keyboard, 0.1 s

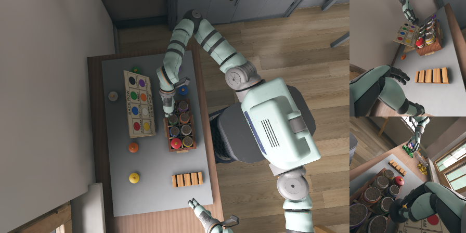R -24 929 162, 0 100 -1, -9 -1 -100, 5, tips 13 30 105, 18 48 106, 4 48 105. L 103 940 -251, 0 100 0, 79 0 -62, 59, tips 13 -3 105, 18 -75 105, 3 -75 105. Base. Camera 1105, 0 99 14, 100 0 0

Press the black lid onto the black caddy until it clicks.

R> d2 f7 w5 x5 L> x1
